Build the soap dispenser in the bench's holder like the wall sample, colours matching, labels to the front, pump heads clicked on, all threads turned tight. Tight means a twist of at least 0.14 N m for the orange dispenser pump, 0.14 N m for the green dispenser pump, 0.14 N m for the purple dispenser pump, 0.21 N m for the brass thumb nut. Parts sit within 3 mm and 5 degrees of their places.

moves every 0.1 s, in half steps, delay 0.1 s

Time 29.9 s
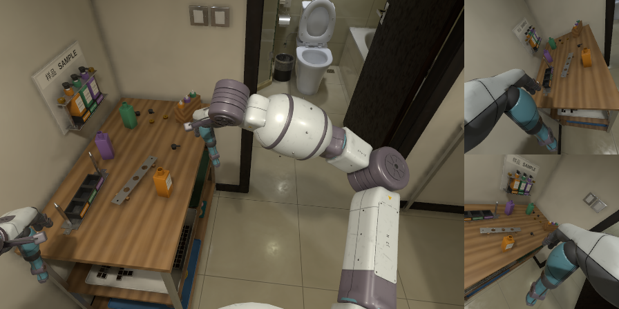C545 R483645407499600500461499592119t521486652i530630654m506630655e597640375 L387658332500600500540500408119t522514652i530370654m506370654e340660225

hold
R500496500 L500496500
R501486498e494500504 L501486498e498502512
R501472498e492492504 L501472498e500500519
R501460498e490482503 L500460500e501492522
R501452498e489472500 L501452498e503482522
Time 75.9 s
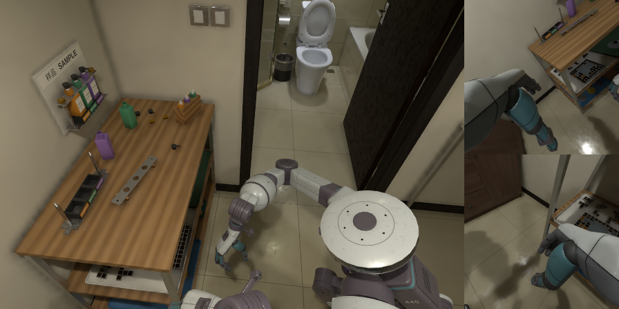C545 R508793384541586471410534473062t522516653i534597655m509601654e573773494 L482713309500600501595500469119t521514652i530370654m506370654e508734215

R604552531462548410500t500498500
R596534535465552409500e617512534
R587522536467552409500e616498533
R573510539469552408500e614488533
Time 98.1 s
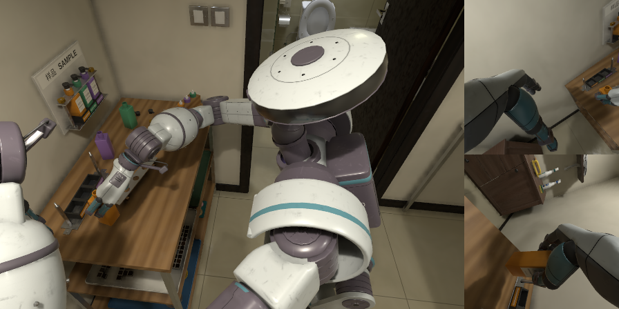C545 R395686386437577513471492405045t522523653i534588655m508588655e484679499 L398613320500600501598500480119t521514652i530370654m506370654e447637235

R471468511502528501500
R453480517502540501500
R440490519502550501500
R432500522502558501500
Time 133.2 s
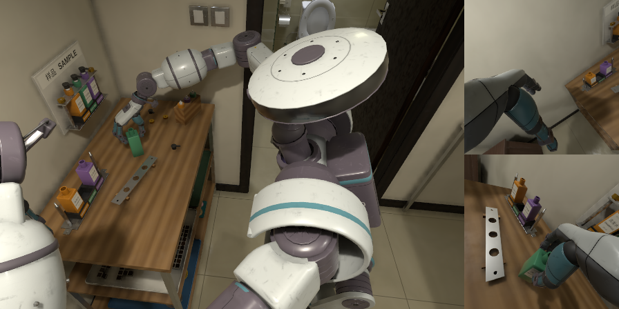C545 R390708490500600501411500454048t522523654i533591655m509592654e518627533 L398613320500600501598500480119t521514652i530370654m506370654e448637234

Rt499500500i500499500m500495500
Rt500505499i500498499m500499499
Rt500511498i500496499m500497499
Rt501516497i499494499m500495498
hold
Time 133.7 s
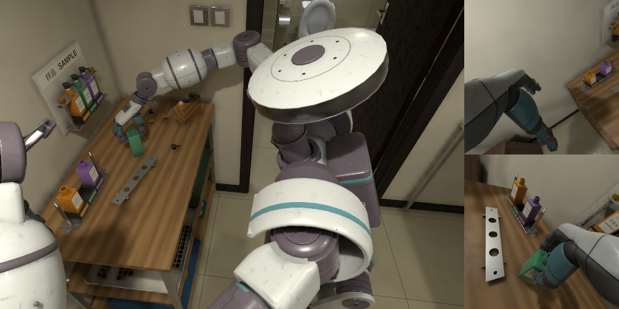C545 R390708490500600501411500454046t522523653i534590654m509590654e518627533 L398613320500600501598500480119t521514652i530370654m506370654e448637234

R500490500t501515498i499492499m500492498
R500472500t501514498
R498454499
R499448497
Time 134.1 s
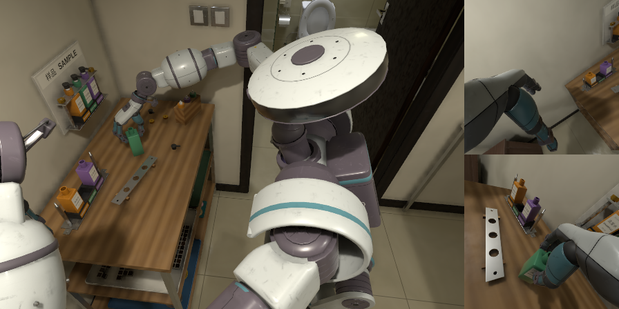C545 R390706490500600501411500454045t522524653i533590655m509590654e519627533 L398613320500600501598500480119t521514652i530370654m506370654e448637234

R499458497
R500478500
hold
hold
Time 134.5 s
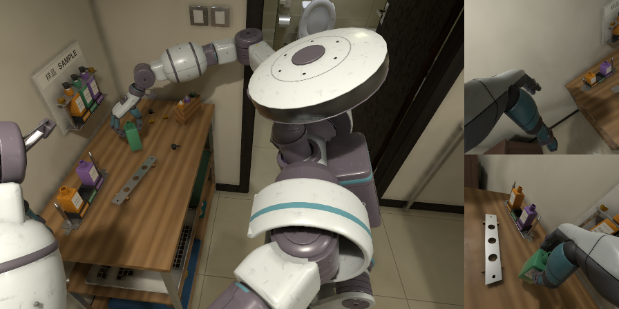C545 R390697490500600501411500454045t522524653i533590655m509590654e520625533 L398612319500600501598500480119t521514652i530370654m506370654e448637234

hold
R495478490500502500500e496484499
R489456479500506500500
R479442463500508500500
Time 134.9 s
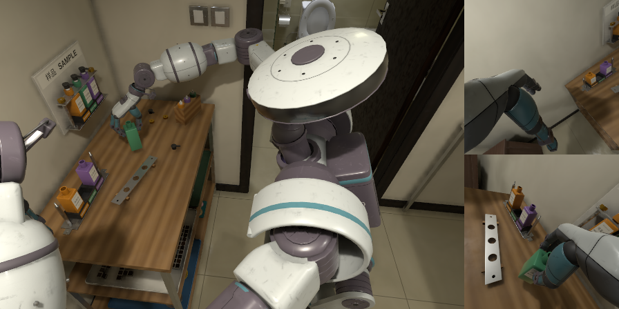C545 R390697490500600500411500454045t522524653i533590655m509590654e520624533 L398613320500600501598500480119t521514652i530370654m506370654e448637234

R475446453500512500500
R466446436500516500500
R459446426500520500500e447462476
R454448415500522500500
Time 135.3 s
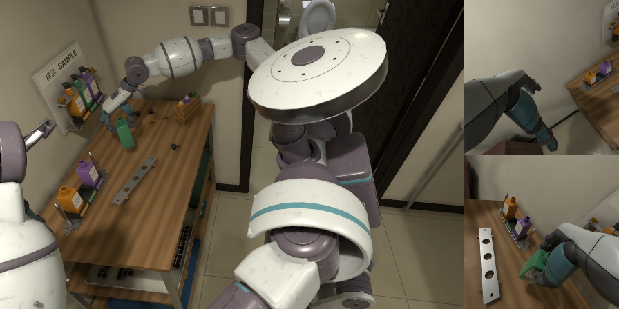C545 R385686481500600500408500462045t522524653i533590655m509590654e514619531 L398612320500600501598500480119t522514652i530370654m506370654e448637235

R451446408502522501500
R451450406502524501500
R449448407502524501500e423460453
R450448409500524500500e427458450
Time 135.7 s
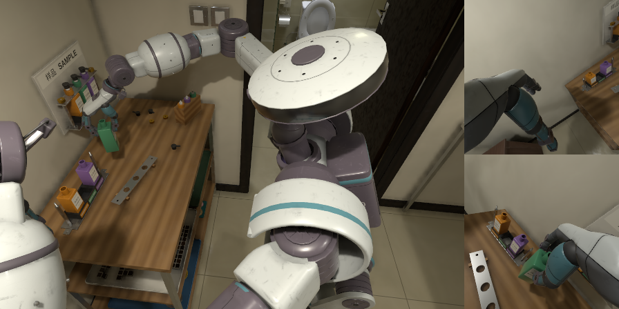C545 R375675463500600501403500476045t522524653i533590655m509590654e501612524 L398613320500600501598500480119t522514652i530370654m506370654e448637235

R452450410500522500500e423458442
R456456416502522501500e434464446
R460464424502520501500e437470445
R464476434500518500500e447476451
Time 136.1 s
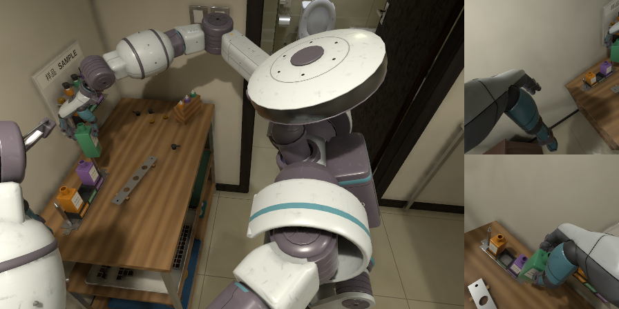C545 R366665445500600501400500492045t522524653i533590655m509590654e486604513 L398612320500600501598500480119t522514652i530370654m506370654e447637235

R467484439499516502500e451480453
R470496447501514503500e456488456
R473508450502512501500e458492457
R477522458500510500500
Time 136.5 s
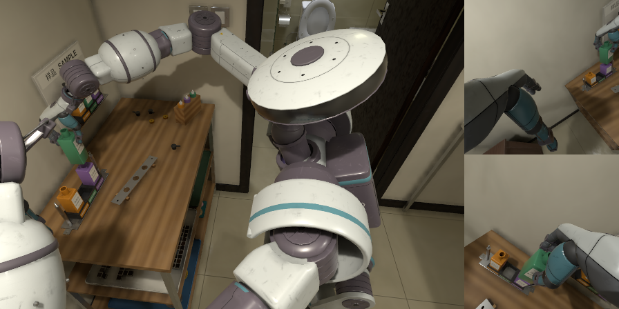C545 R359662433500600500400500504045t522524653i533590655m509590654e476600504 L398613320500600501598500480119t521514652i530370654m506370654e447638235

R479530463500508500500
R486550474500506500500
R492560482500504500500
R496576494e486530493
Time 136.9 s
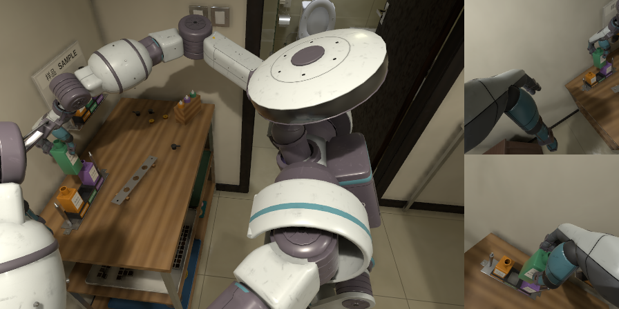C545 R355668425501600501401501510045t522524653i533590655m509590654e469602497 L398613319500600501598500480119t522514652i530370654m506370654e448637235

R499588497499502502500e487538495
R501592498e490542498
R501584498e492540499
R501566498t502515498e492530497
